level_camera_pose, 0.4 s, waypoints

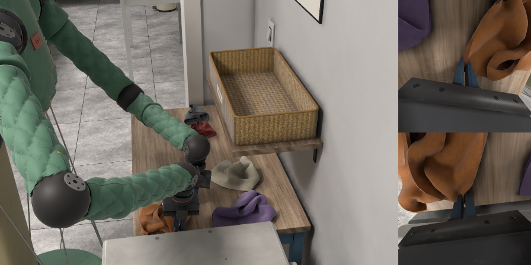R -99 1072 1180, -11 99 -1, 99 10 13, 6. L -60 1076 1314, -12 98 -15, -99 -11 7, 6. Base. Camera 1871, -2 52 86, 100 3 0
R475768545489599499599510513006 L485769578488598485401489507006 B500500500

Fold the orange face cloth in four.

R475762545493600502599507514006 L483763579493598484400493499007
